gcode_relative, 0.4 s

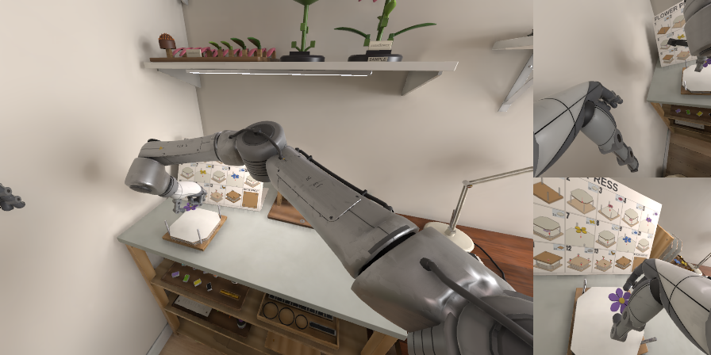R 750 -39 110, 20 5 -98, 26 -97 0, 32, tips 14 18 124, 16 83 124, 7 48 70, -11 45 62. L 602 300 305, 0 0 -100, -100 0 0, 104, tips 9 10 133, 25 -112 135, 6 -113 135, -11 -113 131. Base. Head -27 30. Camera 137 -38 558, 77 -39 -51, -45 -89 0

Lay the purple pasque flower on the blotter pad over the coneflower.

T1 G91 G1 X-0.5 Y-0.4 Z-8.9 A0.0 B0.0 C0.0 S16.6
